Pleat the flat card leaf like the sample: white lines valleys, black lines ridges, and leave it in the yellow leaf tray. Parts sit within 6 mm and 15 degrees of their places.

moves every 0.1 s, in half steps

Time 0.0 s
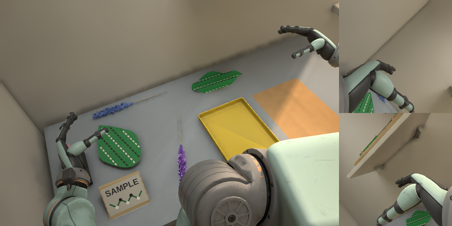C551 R574624400400499493493487599081t513490603i518589604m503590605e665667337 L446626341551492586586495449081t513510603i518411604m503411605e485659239

R501496498 L501496498t500499500
R498498499498496499500t500506501i500494501m500494500 L501502507498498508500t500494501i500506501m500506500
R492504498494488499500t500511501i500489501m500488500 L503512521496494518500t500489501i500511501m500512500
R485510499486480497500t500511501i500488501m500488500 L506524547489490535500t500485501i500512501m500512500
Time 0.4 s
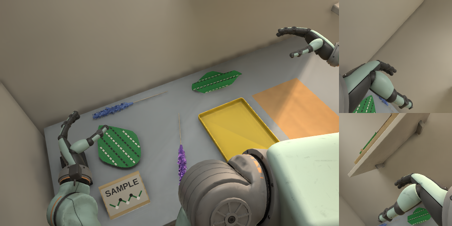C551 R573625400401499486487491599072t513497605i518581606m503582605e666666339 L446628345548499588588502452072t513503604i518419606m503418605e485660240

R479516503478472494500t500512500i500489500m500488500 L507530577485486553500t500487500i500511500m500512500e474532557
R479516507472470493500t500511500i500489500m500488500 L513522600485488566500t500489500i500511500m500512500e469546590
R485516513469474491500t500512500i500489500m500488500 L523504612486494573500t500488500i500511500m500512500e462544608
R489516513470480489500t500513500i500489500m500488500 L535484611491502578500t500487500i500511500m500512500e453528609
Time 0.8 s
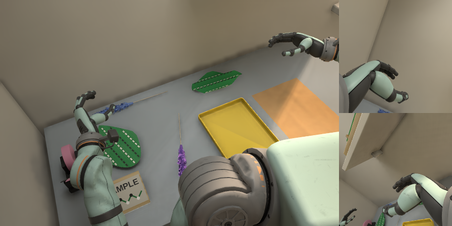C551 R568630402406499466467513593045t513510605i518568606m503568605e668658348 L450633368535530589579542455043t513488605i518432606m503432605e478669258

R493514510471484490500t500511500i500488500m500488500 L545466603497510579500t500488500i500512500m500512500e444508600
R494510508473488491500t500510500i500487500m500488500 L557456593501516579500t500490500i500513500m500512500
R495510506474492489500t500510500i500494500m500495500 L564452587506518579500t500498500i500504500m500503500
R495510506475494488500t500506500i500494500m500494500 L569454581510520579500t501490498i500508498m500504499
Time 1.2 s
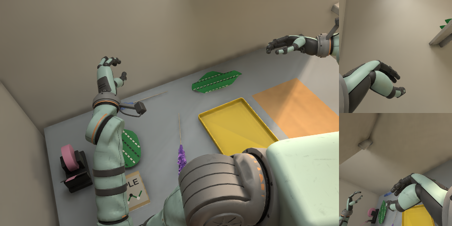C551 R567633403409498459461535585021t513522605i518556606m503556605e667653354 L462625389522545586536579450023t513479605i518444606m503443605e465667278

R495510506477494489500t500504500 L576458576515520579500t500499500i500504500m500503500
R495512506475496488500t500503499i500495499m500498499 L581466571517520578500t500496500m500505500
R496512504474498485500t501515495i499489496m500494498 L584474568518518576500t500492498i500505499m500503499
R496512503475498483500t500502500i500500499m500499500 L584482564523518576500t502476491i499516494m500508497
